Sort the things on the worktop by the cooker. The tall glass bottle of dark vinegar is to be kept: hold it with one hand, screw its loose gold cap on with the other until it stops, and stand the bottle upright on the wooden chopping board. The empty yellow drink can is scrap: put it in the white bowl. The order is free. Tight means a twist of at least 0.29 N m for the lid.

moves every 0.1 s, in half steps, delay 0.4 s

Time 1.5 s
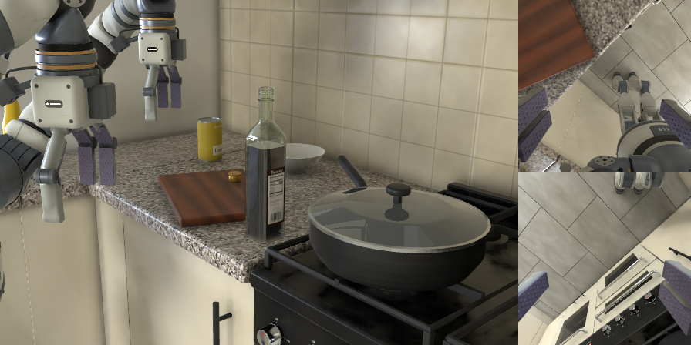C517 R444558416500600500510500599120e393528381 L451554526500600500490500400120e411528571

hold
L507502505500496500500
L531512521502478498500
L573530554506450495500
L614554604511416491500
L639578665520386484500
L639596730536364478500e529542523
L609600786553354474500e529548525
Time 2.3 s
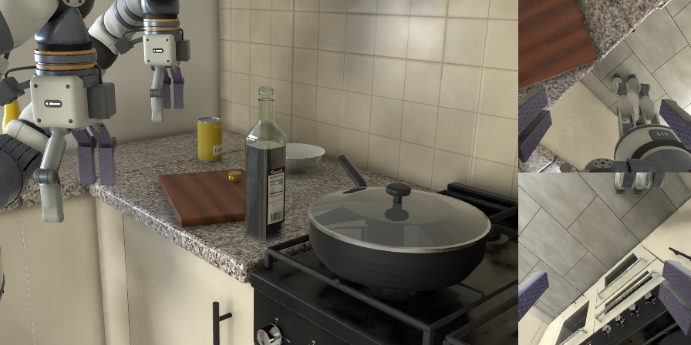C517 R444558416500600500510500599120e393528381 L454555529501600500499500400120e412529571

L558590819571356472500e525548525
L503562826583370470500e517542526
L459528800590390474500e511540525
L438496749586416478500e507534523
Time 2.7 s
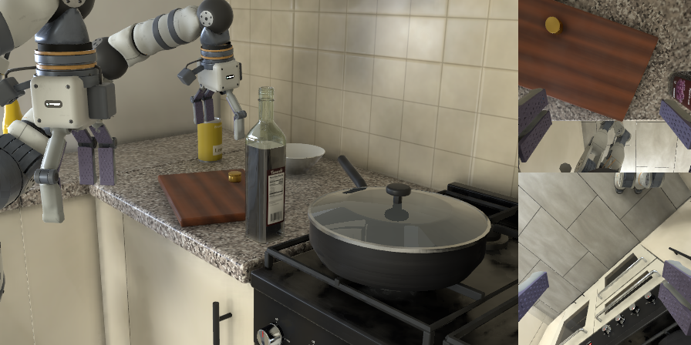C517 R444558416500600500510500599120e393528381 L479570562503598518568511428120e417534573

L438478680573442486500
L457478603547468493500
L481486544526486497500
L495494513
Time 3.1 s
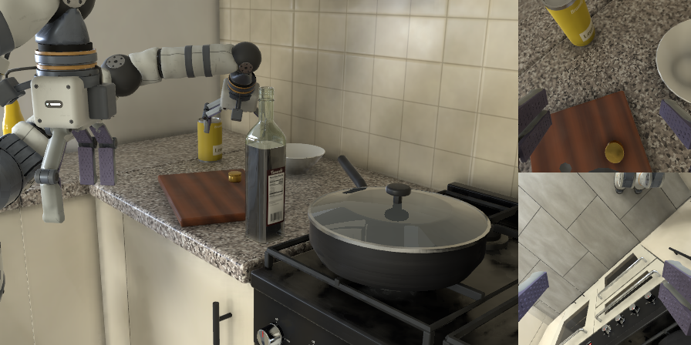C517 R444558416500600500510500599120e393528381 L480581621484578560599513509120e422543577

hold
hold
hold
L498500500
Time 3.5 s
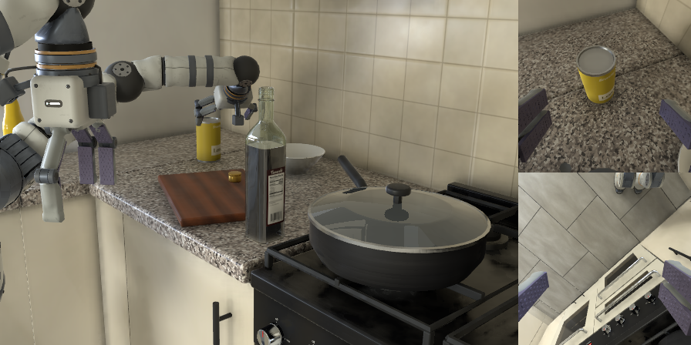C517 R444558416500600500510500599120e393528381 L472578639473561575595503532120e423547579

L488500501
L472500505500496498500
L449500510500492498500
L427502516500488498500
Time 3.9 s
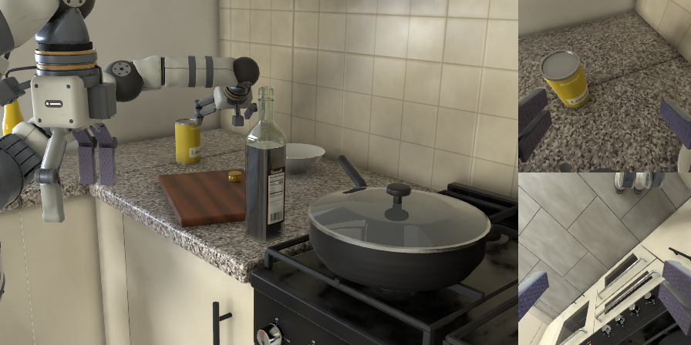C517 R444558416500600500510500599120e393528381 L472578640473560575595502531120e422546579

L418512525500488498500e429520562
L421524535500488498500e432566578
L437540545e448586572
L453548552502494500500e465570548
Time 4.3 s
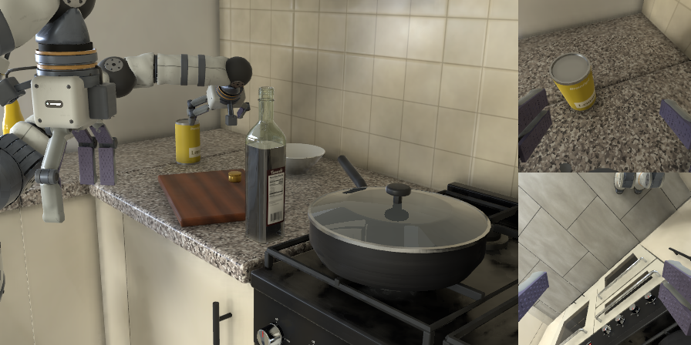C517 R444558416500600500510500599120e393528381 L466578641472560575594501534120e418545582

L471544546e479546527
L480536534e488530515
L488524521e495518509
L494514515e496510504
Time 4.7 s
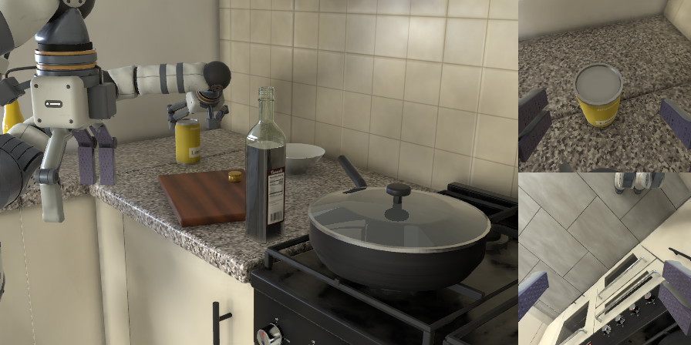C517 R444558416500600500510500599120e393528381 L453583648469561573592500539120e405553595

L497506506e500504502
Le500502500
hold
hold
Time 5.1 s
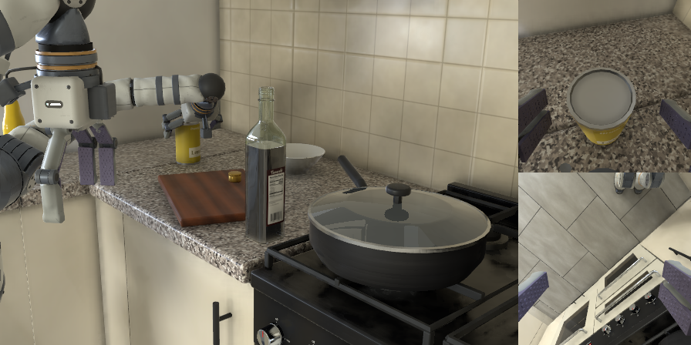C517 R444558416500600500510500599120e393529381 L449589654468560573592500540120e401560599

R505502509506506501500 L500500500498498500460
R511506523512512503500 L500500498498498500460
R520510548525524507500 L500498498498498500460
R526514568538534512500
R536518585548546515500e534522496
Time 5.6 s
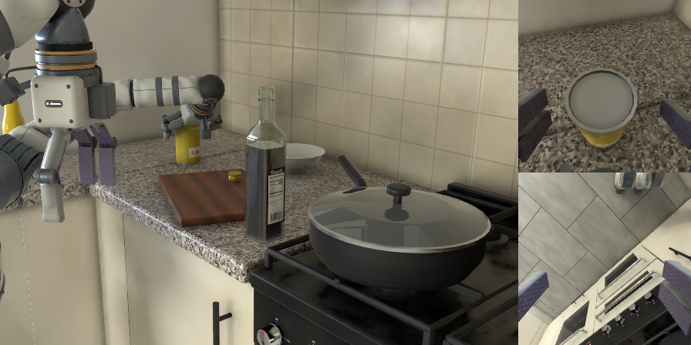C517 R444558416500600500510500599120e393528381 L449590655468560573591500540120e401561600

R541520594554552516500e537536486
R541520598556552516500e536544478
R541520598556552516500e529548475 L500502500
R541516596556552516500e519542474
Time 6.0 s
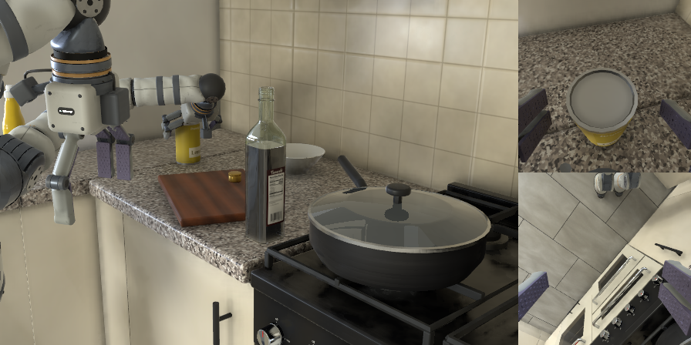C517 R447559424497599514524487596120e396529383 L449590654467561572591500541120e402560599

R541516596556552516500e513538474 L500502500500500500460
R543514594556552514500 L500500500500500500476
R543516596558554514500 L500498500
R543518594558554516500 L500490500
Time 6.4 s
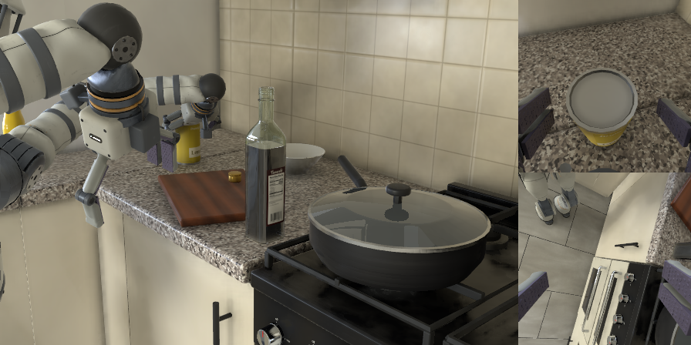C517 R455563442498588548556462574120e403536380 L449589654467561572591500541107e402560599

R543518594558552516500 L502478500
R543514592556552514500 L512456497
R543516592556552514500 L525434493
R543514592556552516500 L547420487500506500500
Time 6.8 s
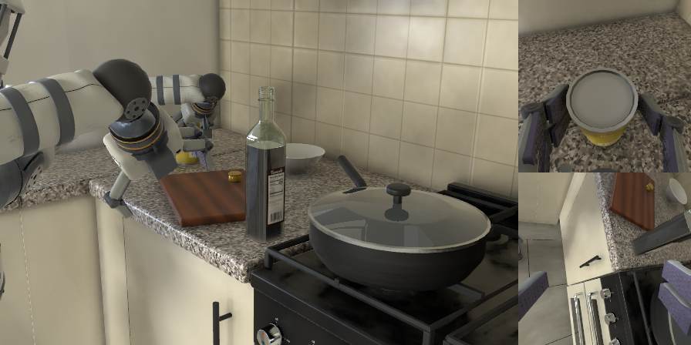C517 R463567461511567574579450534120e405542377 L449590654467561572591500542075e402560599

R542516590556552516500 L566420482498512500500
R544516588554552516500 L582438477492526499500e555472452
R542518586552552514500 L591460472490542497500
R542518584550550514500 L597482469488556497500
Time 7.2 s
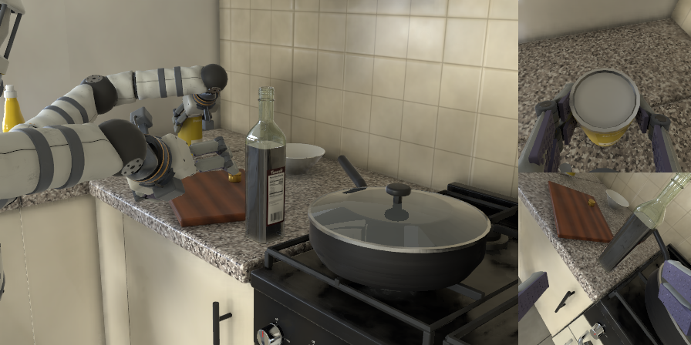C517 R472570479533540586588455487120e409543378 L450582654467561572591500542062e404556597

R535518577548546513500 L601494468488566497500
R527514557537536510500 L603500468490570497500
R516510538525524505500 L603502468494572497500
R506502519512512501500 L601502466497572494500
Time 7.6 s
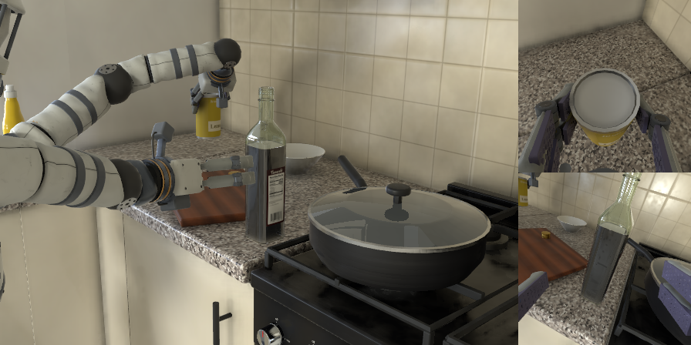C517 R480573496558515580581477446120e419542393 L465570649478564573596502527062e415549587

L603500464499574494500
R500500500502502500500 L603500464503574492500e496520515
L601500466507572491500
L593502469511566489500
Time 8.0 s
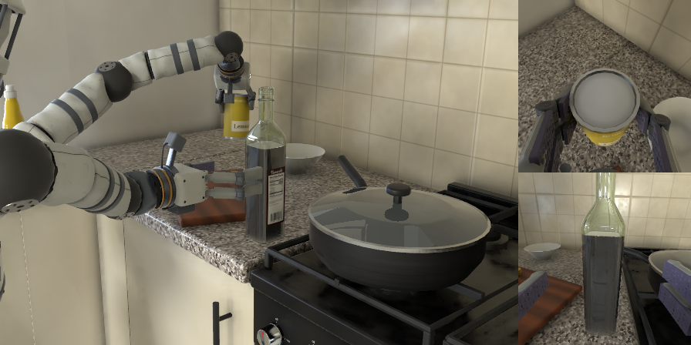C517 R486576508576502566566498425120e429547410 L484569643510570571599501484062e415548587

L583498472513558488500
L562500479511544491500
L541500485507530493500
L519500494504516496500
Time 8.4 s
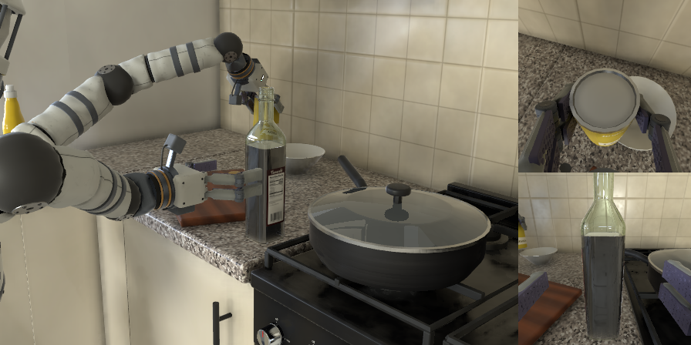C517 R486576508577500564564500423120e430548411 L503570636544568559581499441062e415550588

hold
hold
L500500500
hold
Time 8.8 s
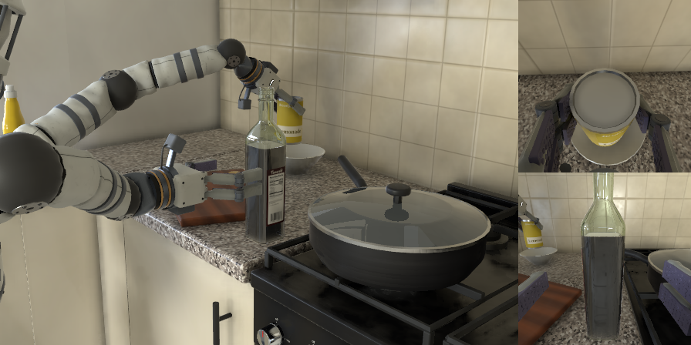C517 R486576508577500564564500423120e430548411 L517569632564561546559500419062e417553588

R495500494
R486500485e493490489
R475500471
R461498456
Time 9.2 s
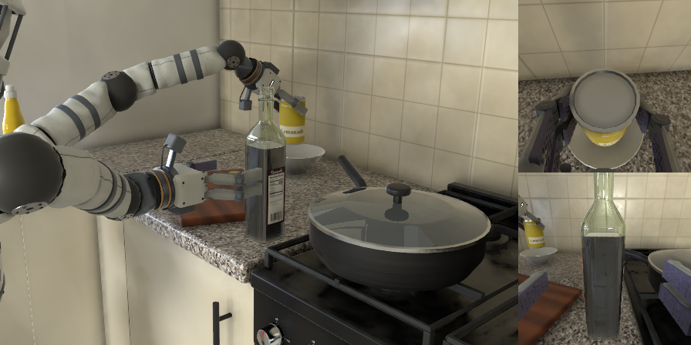C517 R486576508577500564564500423120e430548411 L517569632565560546557500418062e417553588

R458502450
R465500458
R477500474500498500500
hold
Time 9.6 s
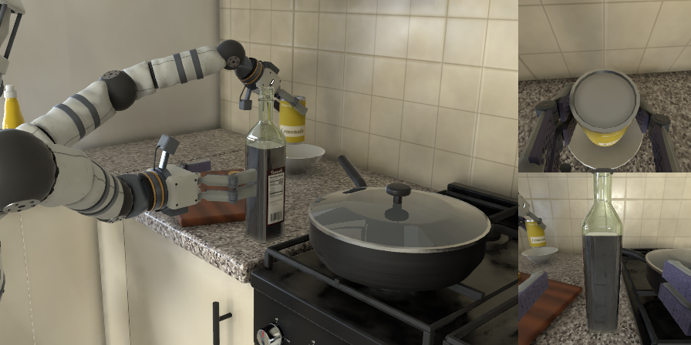C517 R483576505577500564564500423120e429547409 L517569632565560546557500418062e417553588

hold
R500500500
hold
R500500500
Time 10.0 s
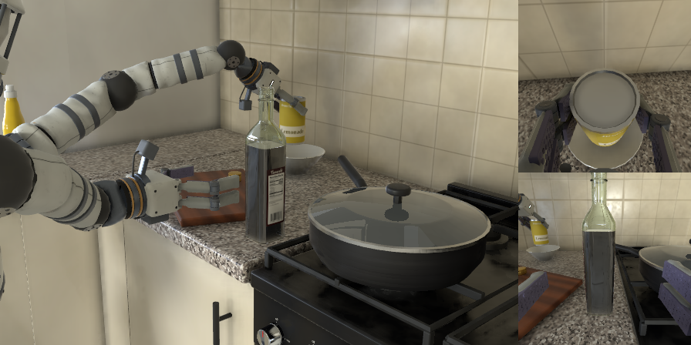C517 R477576498577500564564500423120e426546401 L517569632565560546557500418062e417553588

R509500509
R519500522
R533500543
R540500554
R540500550e516506557
R528500537
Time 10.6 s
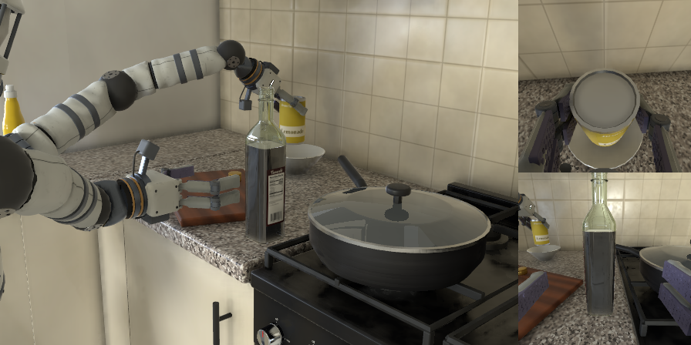C517 R477576499577500564564500423120e426546401 L517569632565560546557500418062e417553588

R514500519
R505498507500502498500
hold
hold
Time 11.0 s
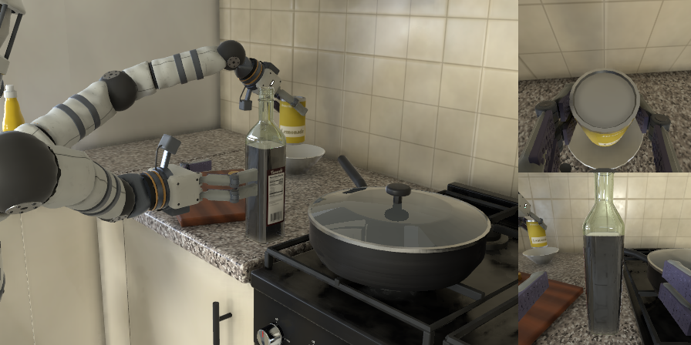C517 R485576508577500564564500423120e429548411 L517570632565561546557500418062e417553588

R500500500
L500506500
L502516502
R504500504 L507532505
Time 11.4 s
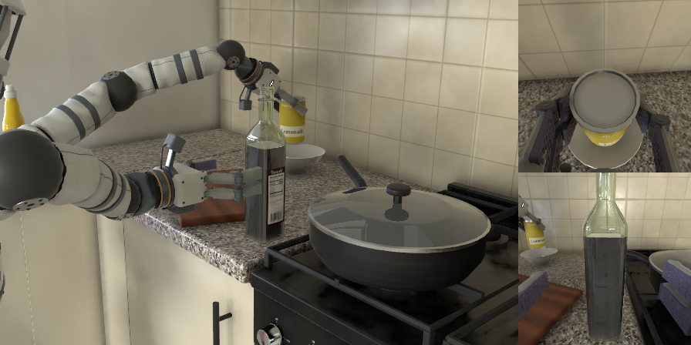C517 R486576509577500563563500423120e430548412 L517569632565560546557500418062e417553588

R513500511 L511550507500502500500
R527500523 L513564509
R542500537498498502500 L513570511
R551502545 L509560509
R551500543 L507544505
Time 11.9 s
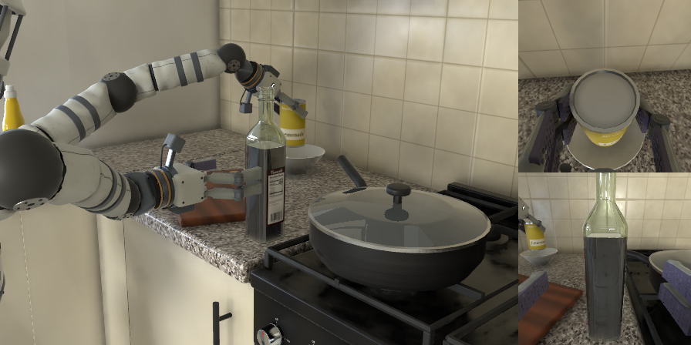C517 R486576509577500563563500423120e430548413 L518572632565560546558500418062e417554589

R538500532 L502528502
R525500521 L502514500
R511500511500500500460 L500508500500500500530
R506500503500500500460
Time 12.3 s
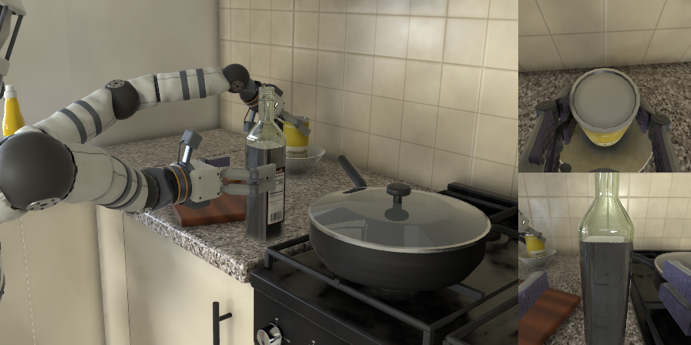C517 R493576515577501564564500423120e432550419 L520584634566560545557500418062e418559590

R502500502500500500460 L500504502
hold
hold
R500500498500500500460
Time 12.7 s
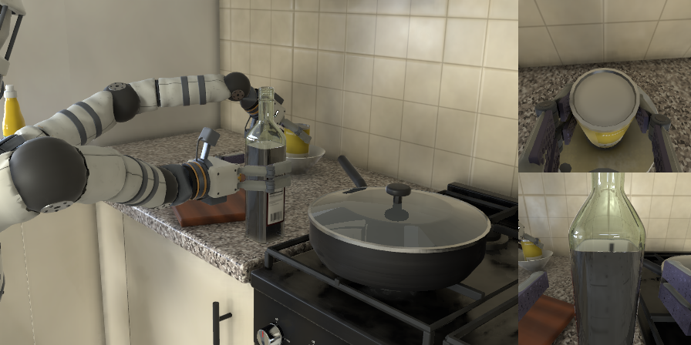C517 R499576520577501564564500423120e433552424 L520588634566560545557500418062e418560591

R500500500500500500460
R500500500500500500460
R500500500500500500460
R498500500500500500490 L500500500
